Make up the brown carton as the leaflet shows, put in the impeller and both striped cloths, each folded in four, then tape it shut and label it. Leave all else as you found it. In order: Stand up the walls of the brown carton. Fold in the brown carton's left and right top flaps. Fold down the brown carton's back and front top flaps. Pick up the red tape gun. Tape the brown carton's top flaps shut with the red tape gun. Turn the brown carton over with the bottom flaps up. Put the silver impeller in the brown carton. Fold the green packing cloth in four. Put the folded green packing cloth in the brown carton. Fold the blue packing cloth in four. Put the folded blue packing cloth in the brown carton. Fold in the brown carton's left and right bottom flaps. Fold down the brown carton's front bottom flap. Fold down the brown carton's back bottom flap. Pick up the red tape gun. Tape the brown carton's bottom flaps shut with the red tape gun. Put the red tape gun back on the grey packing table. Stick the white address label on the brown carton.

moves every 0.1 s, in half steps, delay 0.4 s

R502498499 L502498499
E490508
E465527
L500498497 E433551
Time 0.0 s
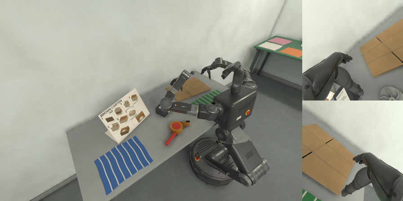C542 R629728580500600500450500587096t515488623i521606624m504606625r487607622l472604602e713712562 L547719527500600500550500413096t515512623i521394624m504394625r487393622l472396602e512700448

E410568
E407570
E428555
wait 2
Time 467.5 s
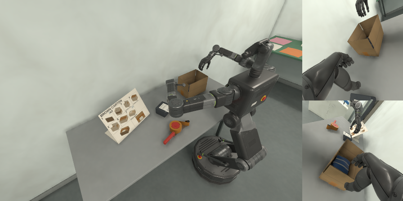C542 R626712589487599493413485453068t514506624i521589625m503588625r488589622l472590609e709683559 L537719514506599513473515405064t514493624i521414625m504414625r487413622l472411609e524668408

R526504515t500498500i500502500m500502500r500502500l500503499 L509506533503536499500t500502500i500498500m500498500r500498500l499495498e500510562
R527502513499498502500t500494500i500506500m500507500r500506500l499506497 L511508534503536499500t500506500i500494500m500494500r500494500l500493497
R529504514498498503500t500498500i500502500m500503500r500503500l499504498 L508506534504534500500t500502500i500498500m500498500r500498500l499496498
R528504516t500494499i500506499m500506500r500507500l500506497 L510508535504534497500t500507500i499496501m500493500r500493500l500493497
R528504516t500497500i500502500m500502500r500503500l500502499 L510506535504534497500t500502500i499498500m500497500r500497500l499495498
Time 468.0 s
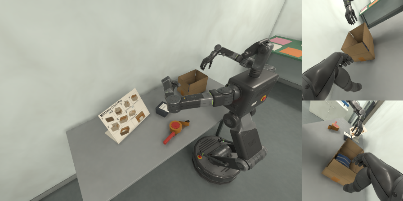C542 R632714593485598492414483452080t515499624i521595625m504594625r488595622l473595607e711683558 L539722523511599513446517418077t515499624i521407625m504407625r487407622l473409608e523672421

R526502515499498502500t500494499i500506499m500506500r500506499l500504498 L510506535503534499500t500506499i500494499m500493500r500493499l499493497
R525506512498498503500 L513508535503532499500t500505499i500495499m500494500r500495499l499494497
R515530506r500503500 L521514540502522501500
R503554499e497516496 L530520544502510501500i500497499
R494572494 L538524547
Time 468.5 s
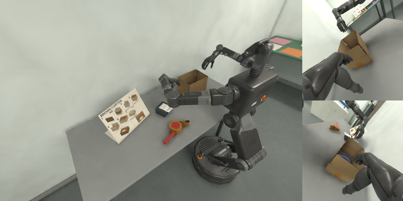C542 R638715597483598490415481451096t515491624i521603625m504602625r488603622l472602604e713684558 L541724531516598512424520438093t515507624i521399626m504399625r487399622l473401605e524675437

R494568494 L536522543
R496544495 L523514529e514502533
R499516497 L509504512
hold
hold
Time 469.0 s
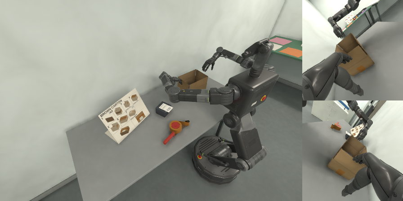C542 R641724599482598489416479451096t515488623i521605625m504606625r487607622l472604602e713686557 L547728542518598511415521451096t515512623i521394624m504394625r487394621l471395602e529679452

hold
hold
hold
R499500497 L499498497
hold
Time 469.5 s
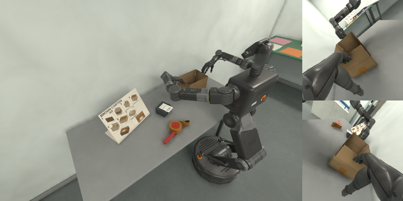C542 R640730598482598489416479451096t515488623i521605625m504606625r487607622l472604602e712689557 L550730546518598511415521451096t515512623i521394624m504394625r487394621l471395602e531679456

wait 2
R491496492 L511496501
R482496487 L521496507
R478496486 L524496511
R482498487 L520498509
R484498488 L517498507
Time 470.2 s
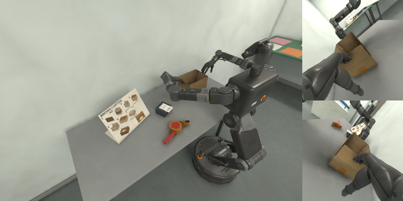C542 R640730598482598489416479451096t515488623i521605625m504606625r487607622l472604602e712689557 L550730546518598511415521451096t515512623i521394624m504394625r487394621l471395602e531679456

R484498488 L518498508
R482498487501500498500 L520500509
R480500486 L522500510499500502500m501498499
R480502486502500497500m500503500 L522502510i500498499
R478502486 L524502511498500503500
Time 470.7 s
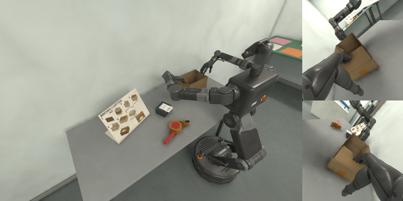C542 R635730596482598489416479451096t515488623i521605625m504605625r487607622l472604602e711690556 L554730548518598511415521451096t515512623i521394624m504395626r487394621l471395602e531679458

R478504486m500504499r500502499 L522506510i500496499
R478506486501500498500i500503499 L522508510498500503500m500497500
R480508486 L523508508i499495498
R480508486502498497500i500504499m500505499r500502499 L523508508498500503500m499497500
R480508486502498497500 L521510507498500503500i499495498
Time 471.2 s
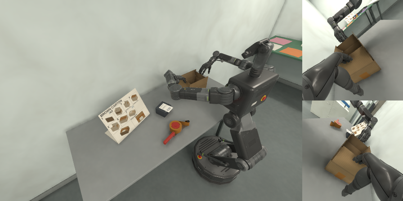C542 R631731593483598490415481451096t515488623i521604625m504604626r488606622l472604602e709690556 L558730550517598510415520451096t515512623i521397625m504395625r487394621l471395602e533680460

R482510487505500496500m500506499 L520512509498500503500m499496499
R483512486505500496500r500500501 L518512508498500503500m499495499e508494518
R485512487503500495500i500501499m499508499r500499501 L518512508497500505500e509496517
R484514488503498495500 L517512507496500507500i500499499e509496517
R485514489504500493500i500501500m500508499 L517516507496500507500i500501501m499494499
